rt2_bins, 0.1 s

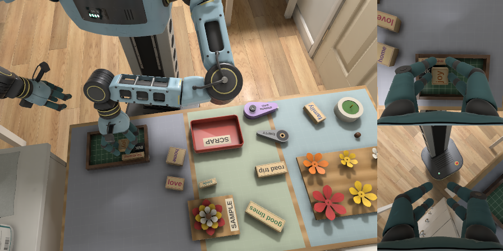R 289 -194 93, -37 21 -91, 49 87 0, 26, tips 19 -21 131, 19 21 131, -19 21 131, -19 -21 131. L 432 44 70, 38 10 -92, 25 -97 -1, 14, tips 19 17 129, 19 -14 128, -19 -23 131, -19 23 131. Base. Camera 703 312 825, -43 -9 -90, -12 99 -5

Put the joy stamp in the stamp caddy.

0 128 128 128 128 128 128 196 128 128 128 128 128 128 128 128 128 128 128 128 128 128 128 128 128 128 222 128 128 128 128 128 128 128 128 128 128 128 128 128 128 128
